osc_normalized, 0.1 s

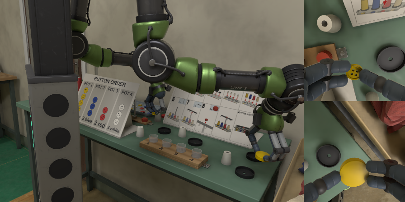R 402 -365 93, -1 -4 -100, -17 -98 4, 33, tips 0 -27 129, 12 24 131, -12 24 130. L 334 167 65, -2 8 -100, 15 -99 -8, 12, tips 0 15 129, 12 -13 130, -12 -16 131. Base. Camera -186 -779 429, 45 85 -27, 89 -46 3

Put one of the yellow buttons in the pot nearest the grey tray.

[0.000, 0.000, 0.000, 0.000, 0.000, 0.000, 0.71, 0.000, 0.000, 0.000, 0.000, 0.000, 0.000, 0.000, 0.000, 0.000, -0.082, -0.159, -0.012, 0.000, 0.000, 0.000, 1.00, 0.000, 0.000, 0.000, 0.000, 0.000, 0.000, 0.000, 0.000, 0.000, 0.000, 0.000, 0.000]
